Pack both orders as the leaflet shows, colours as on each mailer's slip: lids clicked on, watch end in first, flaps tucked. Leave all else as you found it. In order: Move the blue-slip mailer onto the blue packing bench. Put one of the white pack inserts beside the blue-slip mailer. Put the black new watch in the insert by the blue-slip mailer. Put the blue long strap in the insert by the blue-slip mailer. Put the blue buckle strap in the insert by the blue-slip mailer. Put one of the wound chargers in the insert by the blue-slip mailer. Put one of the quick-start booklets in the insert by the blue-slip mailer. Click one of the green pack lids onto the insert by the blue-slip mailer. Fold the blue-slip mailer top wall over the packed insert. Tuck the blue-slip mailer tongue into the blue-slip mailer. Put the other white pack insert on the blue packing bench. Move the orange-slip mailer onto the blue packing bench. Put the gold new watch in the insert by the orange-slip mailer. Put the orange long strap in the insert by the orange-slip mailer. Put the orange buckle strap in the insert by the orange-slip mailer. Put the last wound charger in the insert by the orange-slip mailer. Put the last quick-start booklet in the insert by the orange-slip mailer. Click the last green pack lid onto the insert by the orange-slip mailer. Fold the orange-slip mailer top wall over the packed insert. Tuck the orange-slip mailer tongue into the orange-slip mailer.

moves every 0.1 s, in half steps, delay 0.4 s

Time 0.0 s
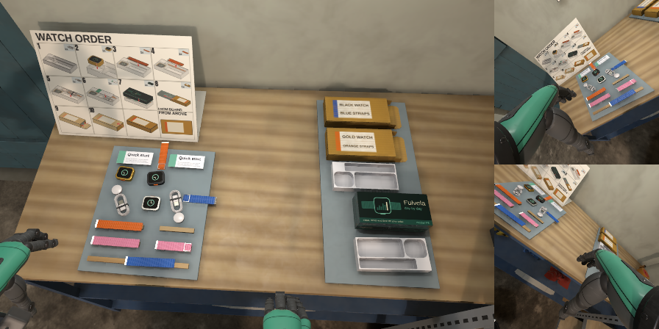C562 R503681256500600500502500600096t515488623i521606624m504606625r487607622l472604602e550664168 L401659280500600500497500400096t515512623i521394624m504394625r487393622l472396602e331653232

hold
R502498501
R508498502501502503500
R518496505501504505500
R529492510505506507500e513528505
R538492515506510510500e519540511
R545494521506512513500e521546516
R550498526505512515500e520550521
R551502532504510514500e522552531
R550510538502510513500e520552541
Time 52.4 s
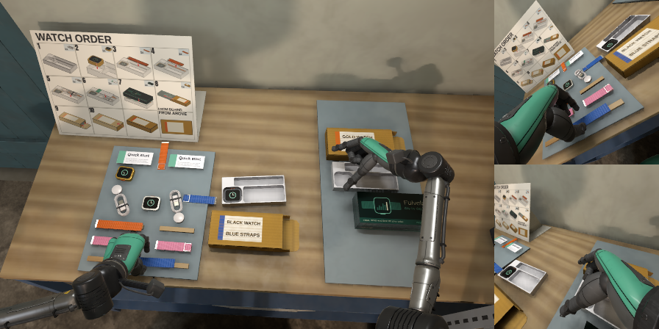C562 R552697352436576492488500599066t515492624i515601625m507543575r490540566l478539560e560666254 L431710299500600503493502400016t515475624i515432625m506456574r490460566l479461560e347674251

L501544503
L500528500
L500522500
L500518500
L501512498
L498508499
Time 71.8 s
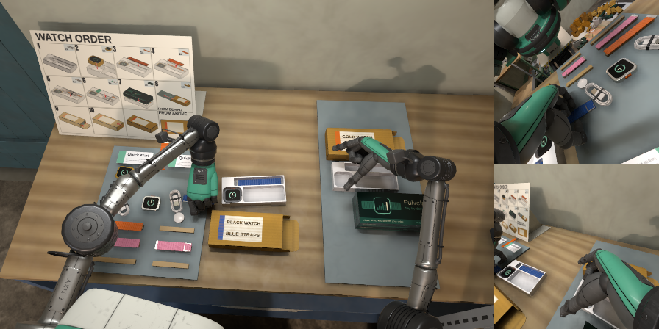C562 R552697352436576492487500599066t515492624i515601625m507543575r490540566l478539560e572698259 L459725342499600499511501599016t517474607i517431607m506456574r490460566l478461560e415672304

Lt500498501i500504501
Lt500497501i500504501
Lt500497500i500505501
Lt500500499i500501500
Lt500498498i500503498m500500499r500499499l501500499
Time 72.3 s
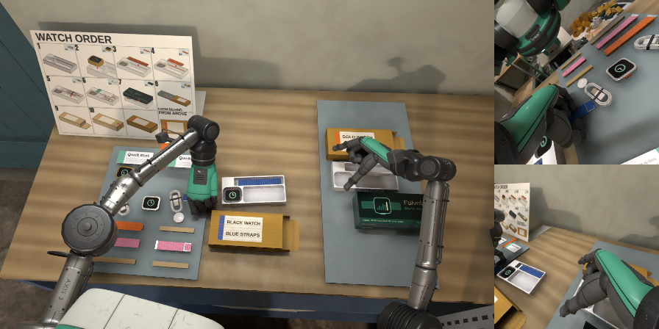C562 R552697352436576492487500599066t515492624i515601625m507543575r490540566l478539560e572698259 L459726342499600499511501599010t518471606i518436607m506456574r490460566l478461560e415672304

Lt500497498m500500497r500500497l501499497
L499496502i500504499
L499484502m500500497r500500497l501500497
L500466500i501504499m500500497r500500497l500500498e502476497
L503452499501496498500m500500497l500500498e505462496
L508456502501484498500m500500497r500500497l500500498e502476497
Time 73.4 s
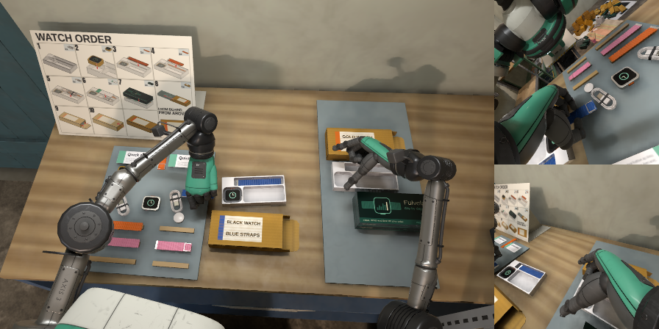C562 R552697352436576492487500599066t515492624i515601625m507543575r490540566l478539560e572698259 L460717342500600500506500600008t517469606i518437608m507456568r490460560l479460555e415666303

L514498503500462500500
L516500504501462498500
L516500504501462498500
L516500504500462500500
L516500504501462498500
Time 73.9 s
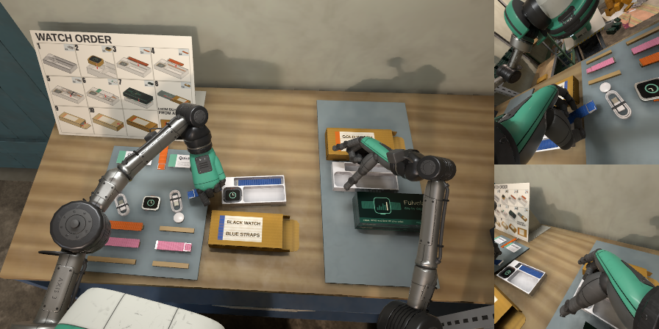C562 R552697352436576492487500599066t515492624i515601625m507543575r490540566l478539560e572698259 L464715344500600499471501596008t517469606i518437608m507456565r490459558l478459552e411668304

L516500504501462498500
L514498503501462498500
L516498504501462498500
L516498504500462500500
L516500504500462500500
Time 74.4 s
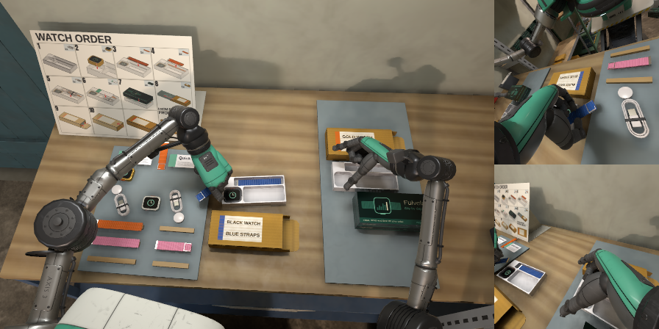C562 R552697352436576492487500599066t515492624i515601625m507543575r490540566l478539560e572698259 L469715345500600500439500579008t517469606i518437608m507455564r490459558l478459552e403668305

L516500504501462498500
L516500504501462498500
L514498503501462498500
L514498503500464500500e479482493
L516498504500464500500e487480495
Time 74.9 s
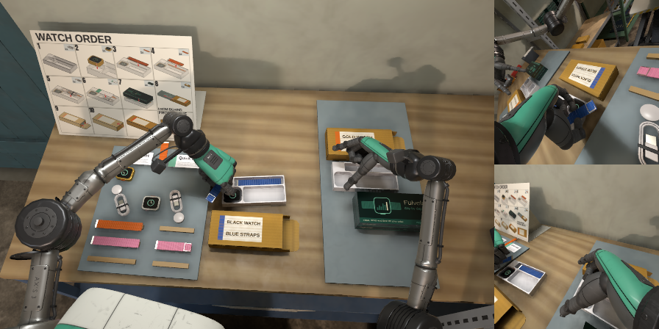C562 R552697352436576492487500599066t515492624i515601625m507543575r490540566l478539560e572698259 L473715346499600500415500552008t517469606i518437608m507455564r490459558l478459552e395667305

L516500504501462498500e485478494
L516502504501462498500
L516498504501462498500
L517498503500462500500
L516498504500462500500
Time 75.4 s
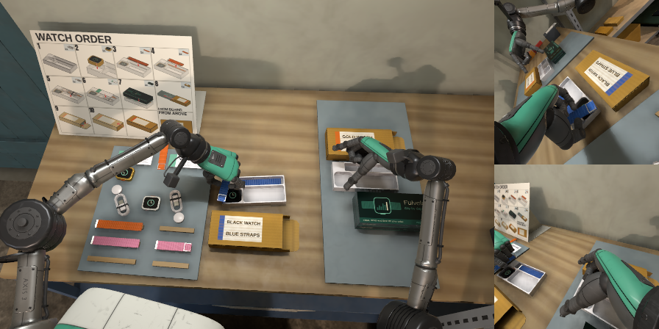C562 R552697352436576492487500599066t515492624i515601625m507543575r490540566l478539560e572698259 L477715347500600500402500520008t517469606i518437608m507455564r490459558l478459552e390663303

L516498504500462500500
L516498504502462501500e513458489
L517500503502462501500e520454486
L514498503501462498500e526448483
L514498503501462498500e530456485
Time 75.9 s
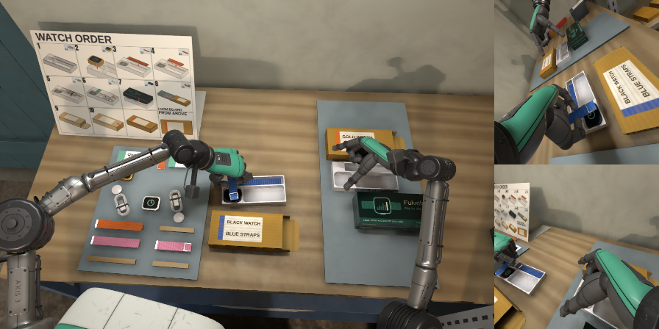C562 R552697352436576492487500599066t515492624i515601625m507543575r490540566l478539560e572698259 L482715349500600500401500484008t517469606i518437608m507455564r490459558l478459552e388657302

L516500504500462500500e528470488
L516500504500462500500e526480492
L517500503502462501500e528488495
L517498503502462501500e526496499
L518498505500462500500e527502502
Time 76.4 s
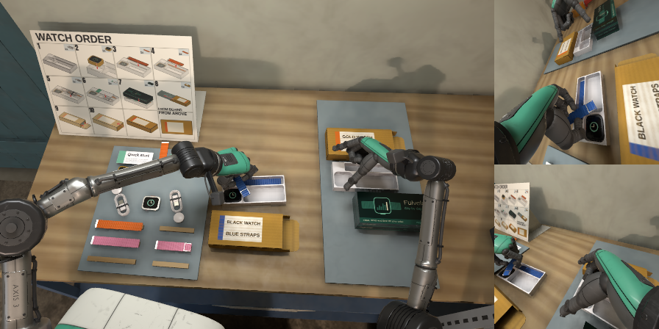C562 R552697352436576492487500599066t515492624i515601625m507543575r490540566l478539560e572698259 L486715350500600500413501450008t517469606i518437608m507455564r490459558l478459552e394645298

L516500504500462500500e529508505
L517500503500460500500e528514507
L517498503500460500500e529514505
L517500503500462500500
L516500504502462501500
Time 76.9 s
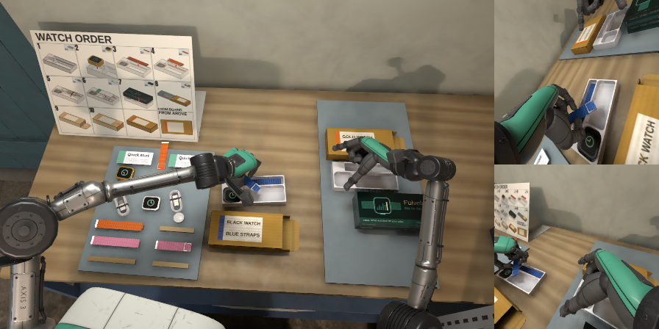C562 R552697352436576492487500599066t515492624i515601625m507543575r490540566l478539560e572698259 L490715351500600501436500423008t517469606i518437608m507455564r490459558l478459552e401643297

L518498505502462501500e543508497
L517500503500462500500e537522503
L517504503500464500500e537534507
L514510503502466501500e534536508
L512518502500472500500e534536506
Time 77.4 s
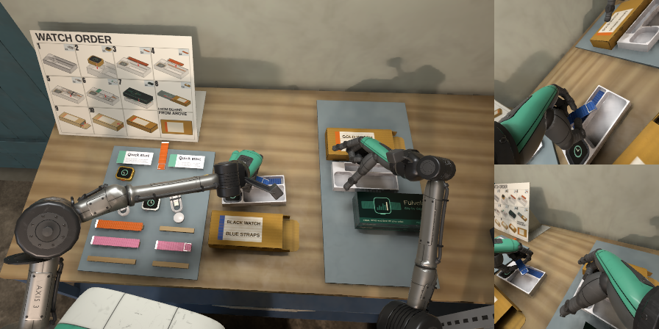C562 R552697352436576492487500599066t515492624i515601625m507543575r490540566l478539560e572698259 L495715352499600500468500405008t517469606i518437608m507455564r490459558l478459552e410645297

L508512502500484500500e520522502
hold
hold
hold
L496510500500500496500
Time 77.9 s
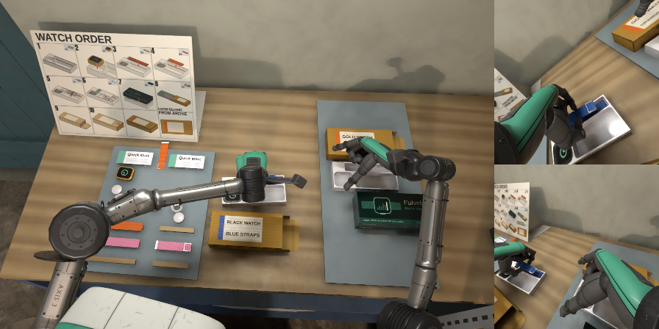C562 R552697352436576492487500599066t515492624i515601625m507543575r490540566l478539560e572698259 L499718353499600500499500400008t517469606i518437608m507455564r490459558l478459552e420653299

L491516499501502491500e474514513
L494516499e472522512
L497512501500500496500e488520509
L500506500
L499504497500500500500
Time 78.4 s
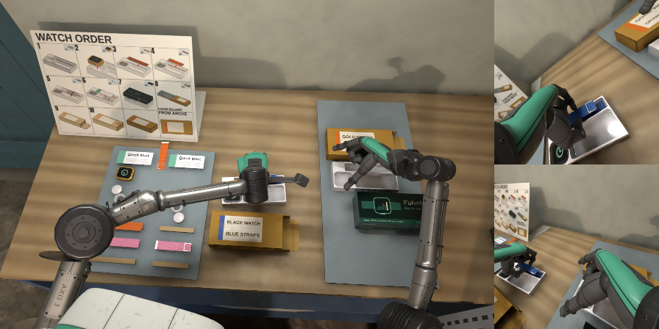C562 R552697352436576492487500599066t515492624i515601625m507543575r490540566l478539560e572698259 L499719354500600500502500400008t517469606i518437608m507455564r490459558l478459552e420655299

hold
hold
hold
Lt501499500r500499500
Lt500499500i500501500
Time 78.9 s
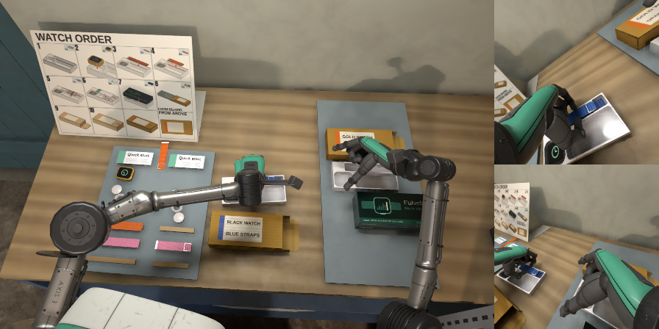C562 R552697352436576492487500599066t515492624i515601625m507543575r490540566l478539560e572698259 L498722354504600501501501400008t517469606i518437607m507455564r490459558l478459552e417658301

Lt500501500i500499500r500501500
Lt500502500i500498500r500501500
L500500500t500503500i500497500
Lt500503501
Lt499505500i499495500m500500502r500500501l500501501
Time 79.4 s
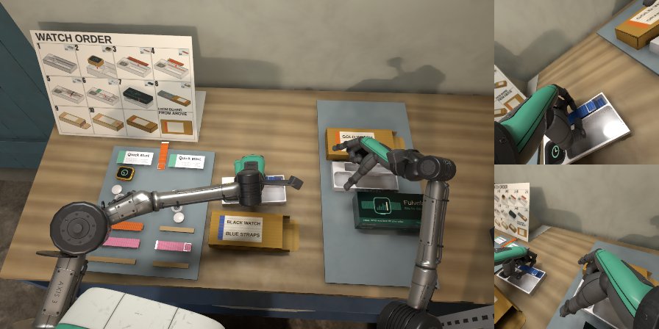C562 R552697352436576492487500599066t515492624i515601625m507543575r490540566l478539560e572698259 L498722354504600501501501400008t518469606i518437607m507455564r490458558l478459552e417658301

Lt499505500i499495500m500501505r500501504l501502503
Lt499505500m500501507l501502503
Lt500501500i500499500r500502503l501501505
L500496500m500500504r500500502
L501488498m500500503r500500502l500500503
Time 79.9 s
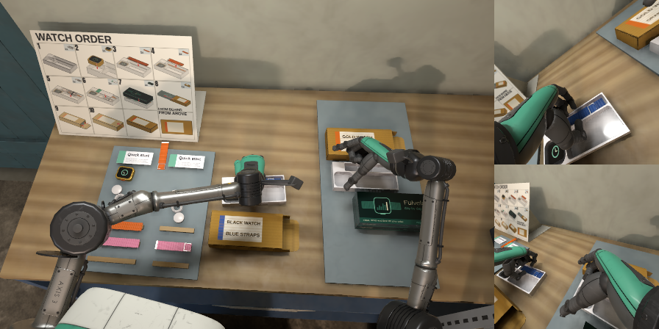C562 R552697352436576492487500599066t515492624i515601625m507543575r490540566l478539560e572698259 L498722354504600501501501400014t518473606i518433607m507455565r490459558l478459552e417658301

L501476498r500500502l500500502e493502500
L500456500r500500502e489508503
L498446499r500500502e493510505
L498462499e498506503
Lr500499501
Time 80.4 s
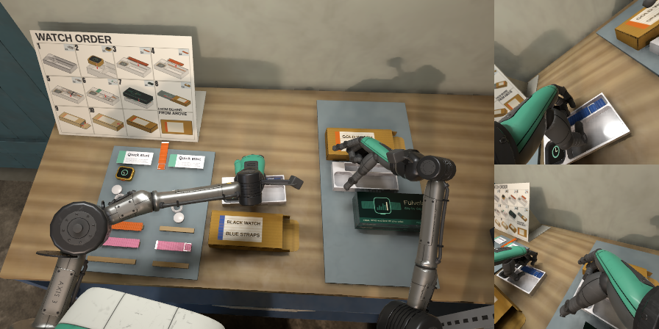C562 R552697352436576492487500599066t515492624i515601625m507543575r490540566l478539560e572698259 L498721354504600501501501400018t517476606i517430607m507456573r490460563l479461558e417658301

hold
hold
Li500500501
Lt500502504i499497506
Lt501511514i498486515
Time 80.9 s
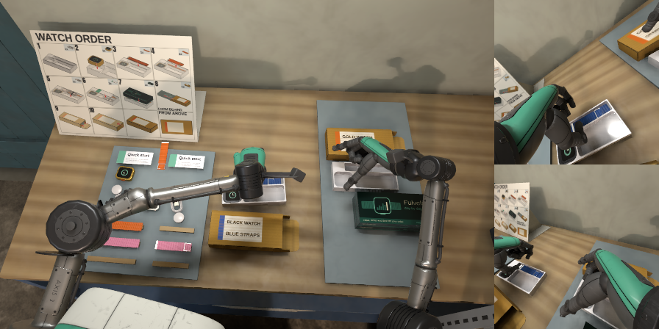C562 R552697352436576492487500599066t515492624i515601625m507543575r490540566l478539560e572698259 L498712354504600501501501400018t517476606i517430607m507456574r490460566l479461559e415659302

Lt500524518i498473516
Lt499531512i500470508
hold
Lt498511499
Lt499505499
hold
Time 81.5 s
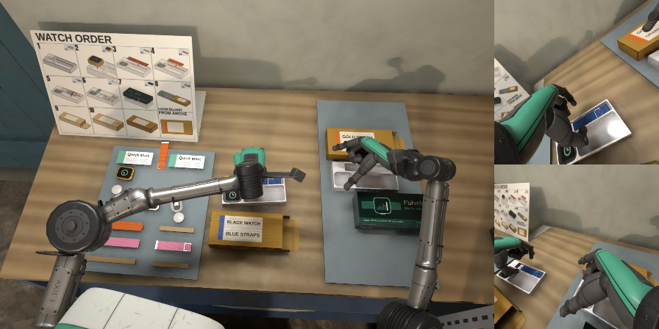C562 R552697352436576492487500599066t515492624i515601625m507543575r490540566l478539560e572698259 L498712354504600501501501400038t518488620i515414623m507456574r490460566l479461559e415659302

hold
hold
hold
L470480496500512500500t499495501i499504501
L438466492500524500500t499489502i499512502
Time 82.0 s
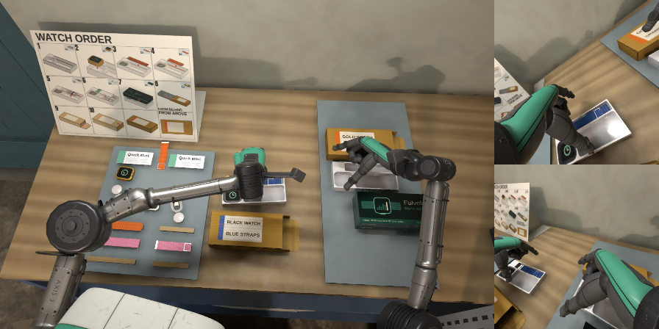C562 R552697352436576492487500599066t515492624i515601625m507543575r490540566l478539560e572698259 L498712353504600501501501400071t515511623i516395624m507456574r490460566l479461559e415659302

L412472489500530500500t500484501i500517501
L402490485499534502500t500487500i500514500e377496494
L398498485499538502500t500490500i500511500e377502485
L397498487499538502500t500490500i500511500e374512474
L397498487499538502500t500486500i500513500e381520466
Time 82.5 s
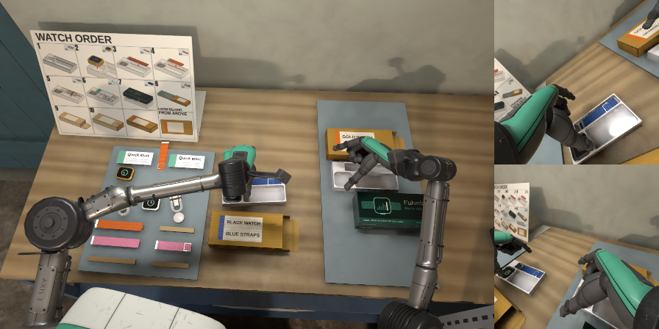C562 R552697352436576492487500599066t515492624i515601625m507543575r490540566l478539560e572698259 L490708353504600501490501401060t515504625i515403625m507456574r490460566l479461559e406658303

L398498485499538502500i500505500e390520458
L397500487499538502500i500504500e397524450
L397498487499538502500t500500499i500505500m500500499e406524444
L396500484499538502500t500501500i500502500m499500500e415526440
L398498485500538500500t500499500i500502500e426526439
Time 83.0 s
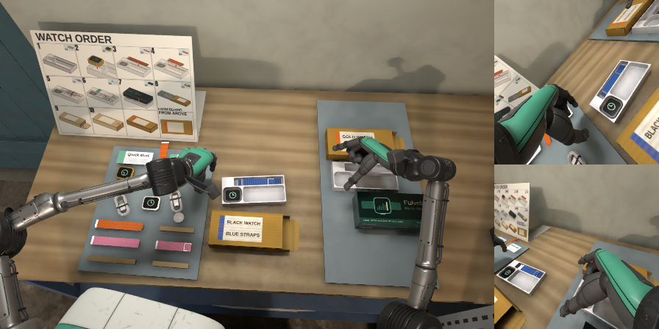C562 R552697352436576492487500599066t515492624i515601625m507543575r490540566l478539560e572698259 L462707349503600500457501410029t515484625i515424625m507456574r490460566l479461559e373659298

L397500487500538500500t500493499i500505499m500500499r500500498l500500499e435524437
L397500487500538500500t500499500i500501500m500500501r500500501l500500501
L397498487502538501500t500500501i500498500r500500501l500500501
L401502487501536503500t500502501m500500501
L416514489499530502500
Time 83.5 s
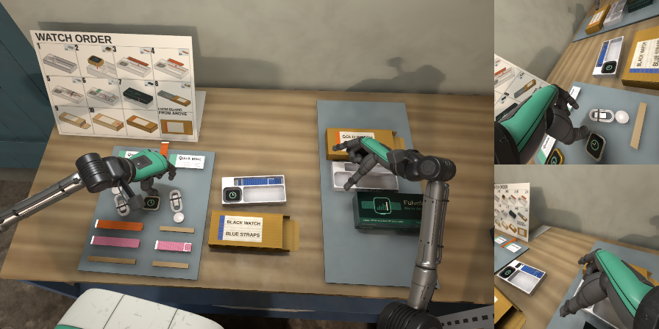C562 R552697352436576492487500599066t515492624i515601625m507543575r490540566l478539560e572698259 L435707345502600500428501430024t515481624i515428625m506456574r490460566l479461559e349666283

L437524494497524501500
L465518496
L489506498500504500500
hold
hold
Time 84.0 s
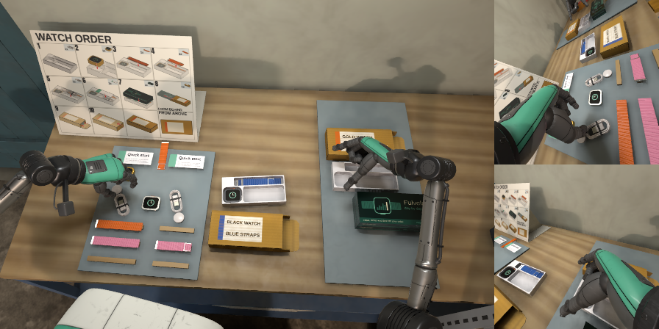C562 R552697352436576492487500599066t515492624i515601625m507543575r490540566l478539560e572698259 L410709342501600501410501456023t515480625i515427625m506456574r490460566l478461560e337672269

L496526495
L491552492498502499500
L492546493
L498528496
L501518498
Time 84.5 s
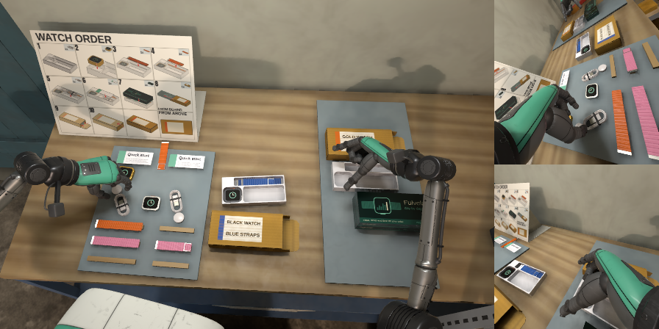C562 R552697352436576492487500599066t515492624i515601625m507543575r490540566l478539560e572698259 L407711342501600501409502460023t515480625i515427625m506456574r490460566l478461560e336673267

L501516498
L500510500
hold
hold
L500508500
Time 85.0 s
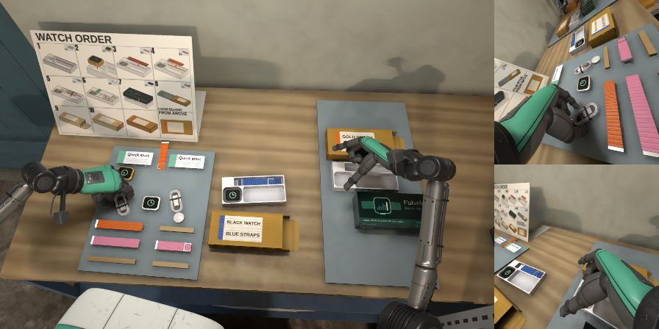C562 R552697352436576492487500599066t515492624i515601625m507543575r490540566l478539560e572698259 L406720341502600500408502460023t515480625i515427625m506456574r490460566l478461560e335676265

L500506500
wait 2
Lt500494500i500504500
hold
Li500504500
Lt500493499i500504500
Lt500493499i500504500
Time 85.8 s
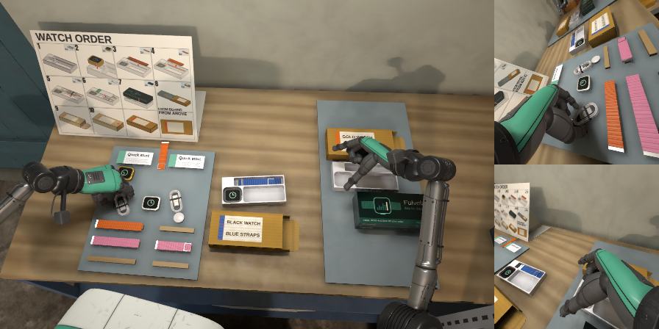C562 R552697352436576492487500599066t515492624i515601625m507543575r490540566l478539560e572698259 L406720341501600500408501460023t515480625i515427625m506456574r490460566l478461560e335676266

Li500504500
L503506499i500504500
Li500504500
Lt500493500i500505500
Lt501494499i500503499
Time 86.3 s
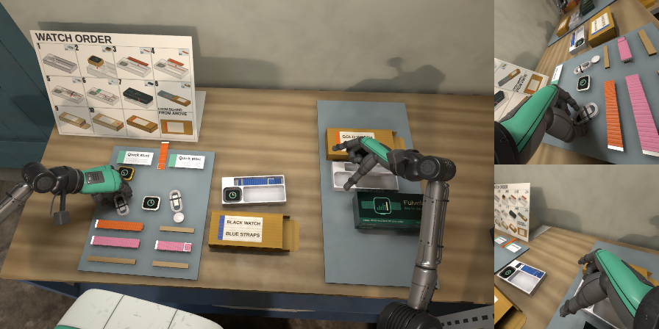C562 R552697352436576492487500599066t515492624i515601625m507543575r490540566l478539560e572698259 L406720341501600500408501460019t515478625i516432625m506457574r490460566l478461560e335676265

Lt501488497i501507497m500500498r500500498l501500498
Lt502482496i502512496m500500497r500500497l501500497
L502500501t502481495m500500497
L502492501t501482496m500500497r500500497l501500497
L504472500i501512496m500500497r500500497
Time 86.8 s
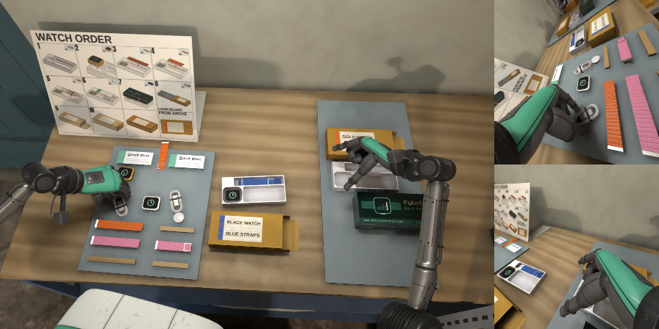C562 R552697352436576492487500599066t515492624i515601625m507543575r490540566l478539560e572698259 L406720341501600500408501460017t515479625i515436626m506457574r490460566l478461560e335676265

L507448500500498500500m500500497l500500498e502480504
L531446499500490500500i502514496m500500497r500500497l500500498
L566464501500476500500
L592484504500468500500m500500497r500499497l500499498
L601494505500464500500
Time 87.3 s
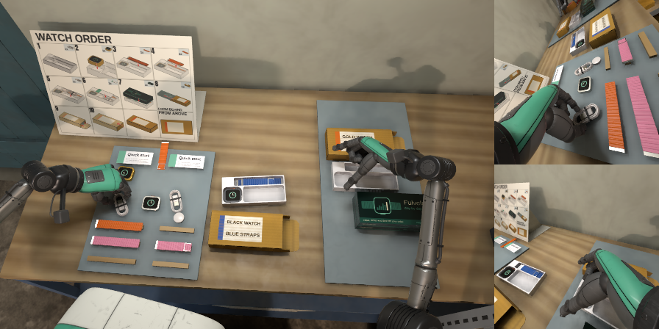C562 R552697352436576492487500599066t515492624i515601625m507543575r490540566l478539560e572698259 L406718341501600500408501460015t515476624i516436625m506456570r490460562l479461556e335676266

L604498504500464500500t502485497m500500497r500499498l500499498e542476556
L605500502503464499500e550472558
L605500502503462499500e561474563
L605498502501462498500m500499499r499499499l500499499e573474565
L604502504500462500500e585472565
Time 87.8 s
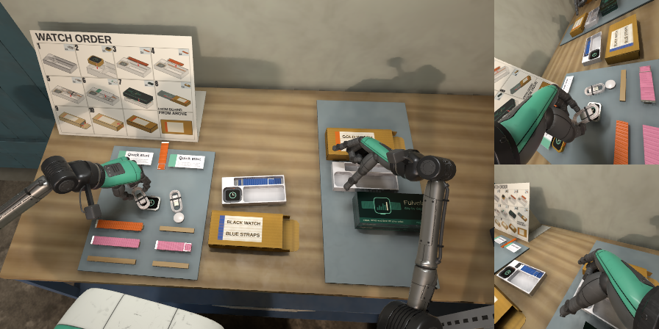C562 R552697352436576492487500599066t515492624i515601625m507543575r490540566l478539560e572698259 L424710342501600500419501441015t514476624i516436625m506456565r490459558l479460553e340671274

L604500504502462501500
L605500502502462501500r500499499
L605502502500462500500
L605500505501464498500e619482538
L604500504503464499500e627482527
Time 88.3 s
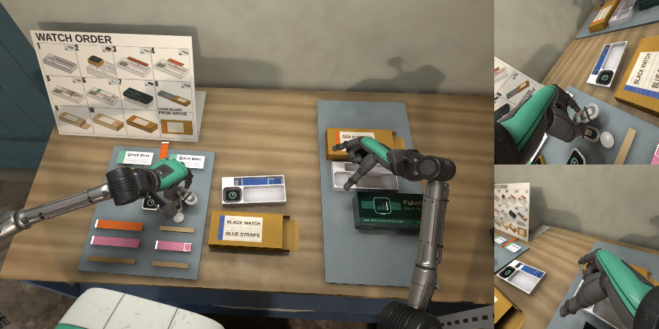C562 R552697352436576492487500599066t515492624i515601625m507543575r490540566l478539560e572698259 L452710343501600500444501417015t515475624i516436625m506455563r490458557l478459551e358663291

L602500503502462501500e632488516
L602498503502464501500e633498505
L591506502503468499500e622506496
L572516502501474498500e595526495
L545516503501484498500e559532497
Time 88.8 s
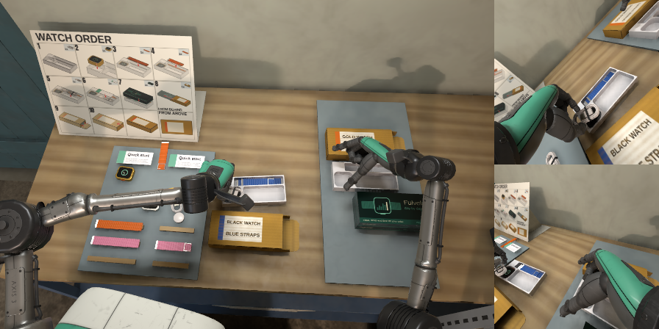C562 R552697352436576492487500599066t515492624i515601625m507543575r490540566l478539560e572698259 L480711344501600501475501403015t515475624i516436625m506455563r490457556l478459551e390659302

L519510499
L503502499500498500500
hold
hold
L499506502499498497500
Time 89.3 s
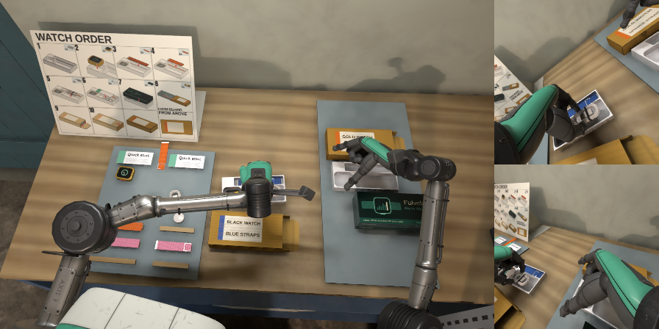C562 R552697352436576492487500599066t515492624i515601625m507543575r490540566l478539560e572698259 L502713344500600501501501400015t515475624i516436625m506455563r490457556l478459551e418662302

L498512503498496496500e495520504
L499512502498496496500e501526505
L499510502e502520504
L500506500e499512502
hold
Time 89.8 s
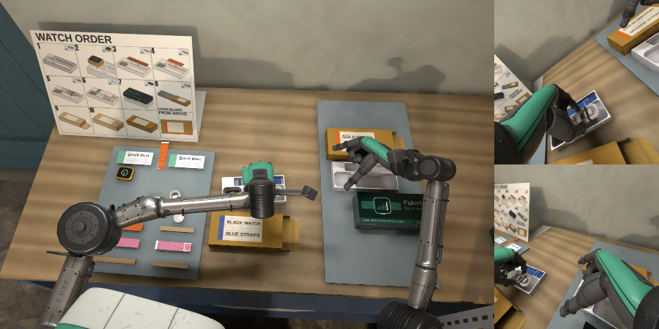C562 R552697352436576492487500599066t515492624i515601625m507543575r490540566l478539560e572698259 L502714344501600501503501400015t515475624i516436625m506455563r490457556l478459551e418663302

hold
hold
Lt501493499i500507498
Lt501500500i500501500
Lt500501500i500499500
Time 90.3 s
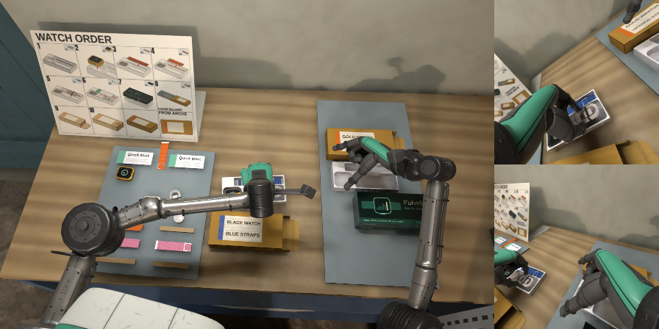C562 R552697352436576492487500599066t515492624i515601625m507543575r490540566l478539560e572698259 L502716345502600500505500400015t515475624i516436625m506455563r490457556l478459551e418667303

Lt500501500i501498500
Lt500502500i501498500
Lt500502500i500497500
Lt500507500i500491500m500501504r500500503l500500502
Lt500507500i499490500m500502507r500501504l500501503
Lt500505500m500502507r500502507l501502506
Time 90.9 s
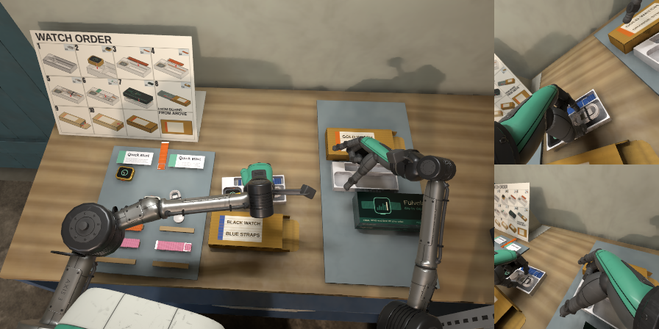C562 R552697352436576492487500599066t515492624i515601625m507543575r490540566l478539560e572698259 L502716345502600500505500400018t515477625i516434626m506455563r490457556l478459551e418667303

Lm500500506
Lm500499504r500500504l500500503
Lm500499503r500500502l500500502
L500494500r500500502l500500502
L500484500t500499500
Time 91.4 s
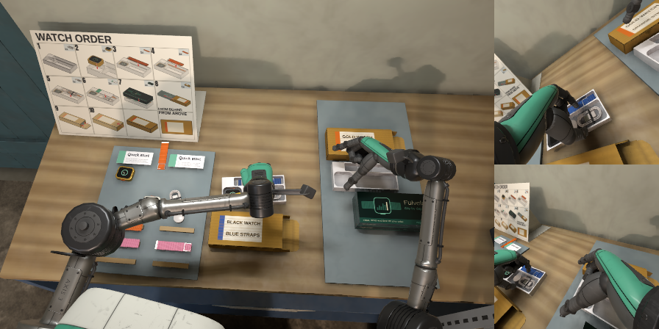C562 R552697352436576492487500599066t515492624i515601625m507543575r490540566l478539560e572698259 L502716345502600500505500400029t515485625i515423626m506457569r490459560l478460554e418667303

L495466501m500500501r500500501
L485448505
L463450516499502502500
L436470528499506502500
L416488537500508500500e421494510
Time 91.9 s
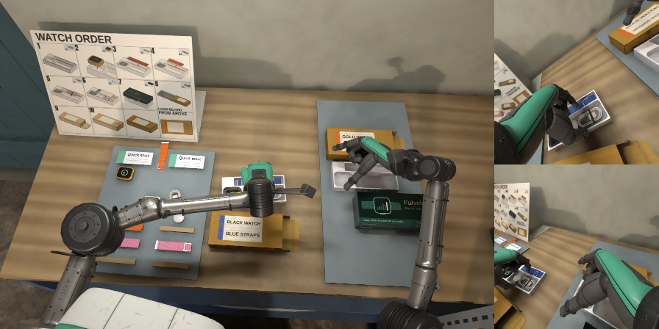C562 R552697352436576492487500599066t515492624i515601625m507543575r490540566l478539560e572698259 L502715345502600500505500400031t515485625i515423626m506456574r490459565l478460559e418667302

L410498541502508501500e412498505
L408498540501506503500e421502501
L410498541499506502500e420506495
L410498541500508500500e422508492
L408500540502508501500e430506490
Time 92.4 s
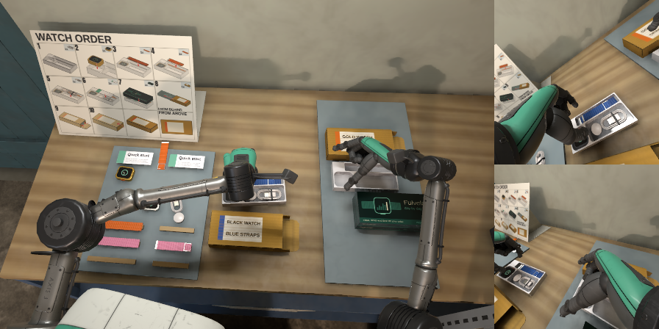C562 R552697352436576492487500599066t515492624i515601625m507543575r490540566l478539560e572698259 L490706351502600500501500400030t515484625i515423626m506456574r490459565l478460559e406663304

L410498541502506501500
L414502538501506503500
L428512533499506502500
L448528523
L470530513
